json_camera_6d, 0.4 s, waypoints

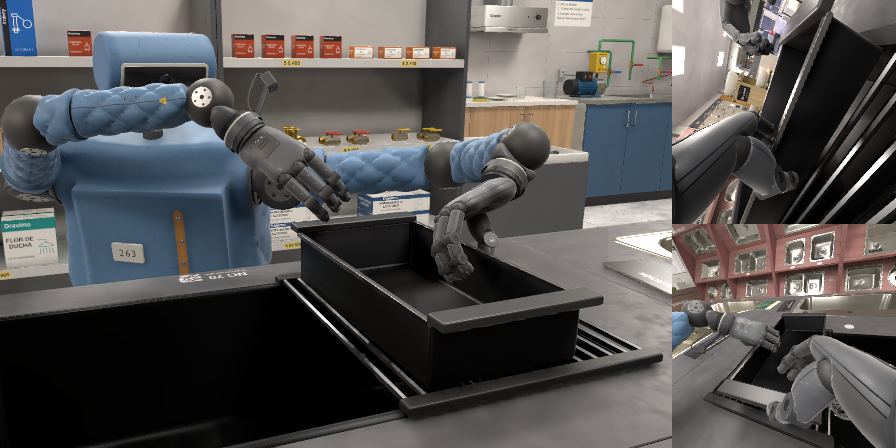R -11 -44 979, 62 64 46, 42 23 -88, 44, tips 17 16 124, 26 77 125, 6 77 124, -15 78 121. L 177 66 890, 2 95 -32, 93 9 34, 25, tips 17 -25 124, 25 -67 125, 6 -67 124, -14 -68 121. Camera 533, 1 -97 -25
{"right": {"position": [-0.011, -0.044, 0.979], "rotation": [0.662, -0.738, 0.129, 0.424, 0.227, -0.877], "gripper": 0.044, "thumb": [0.017, 0.016, 0.124], "index": [0.026, 0.077, 0.125], "middle": [0.006, 0.077, 0.124], "ring": [-0.015, 0.078, 0.121]}, "left": {"position": [0.177, 0.066, 0.890], "rotation": [-0.355, 0.308, 0.883, 0.935, 0.094, 0.343], "gripper": 0.025, "thumb": [0.017, -0.025, 0.124], "index": [0.025, -0.067, 0.125], "middle": [0.006, -0.067, 0.124], "ring": [-0.014, -0.068, 0.121]}}

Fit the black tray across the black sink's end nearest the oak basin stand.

{"right": {"position": [-0.011, -0.044, 0.979], "rotation": [0.662, -0.738, 0.129, 0.424, 0.228, -0.877], "gripper": 0.045, "thumb": [0.016, 0.016, 0.123], "index": [0.027, 0.077, 0.125], "middle": [0.006, 0.077, 0.124], "ring": [-0.016, 0.078, 0.121]}, "left": {"position": [0.177, 0.067, 0.880], "rotation": [-0.363, 0.311, 0.878, 0.931, 0.094, 0.351], "gripper": 0.023, "thumb": [0.017, -0.027, 0.124], "index": [0.025, -0.067, 0.125], "middle": [0.006, -0.068, 0.124], "ring": [-0.015, -0.067, 0.121]}}
